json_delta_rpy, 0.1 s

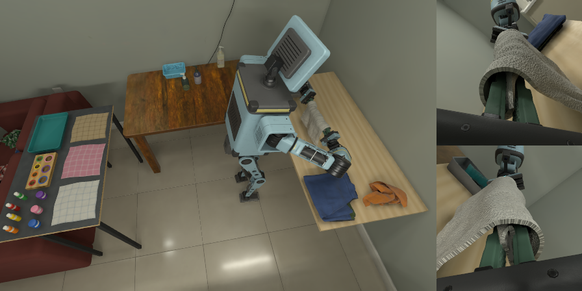R 447 -58 978, 1 100 2, 45 -2 90, 9. L 446 135 974, 0 -100 1, -45 -1 -89, 9. Base. Camera -349 -890 2207, 5 55 -83, 99 -15 -4

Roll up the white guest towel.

{"right": {"position": {"x": -4.9, "y": 0.7, "z": -4.8}, "rotation": {"roll": -0.4, "pitch": 2.5, "yaw": -0.1}, "grip": 0.05}, "left": {"position": {"x": -5.8, "y": 0.2, "z": -4.2}, "rotation": {"roll": 0.5, "pitch": 2.3, "yaw": 0.2}, "grip": 0.05}}
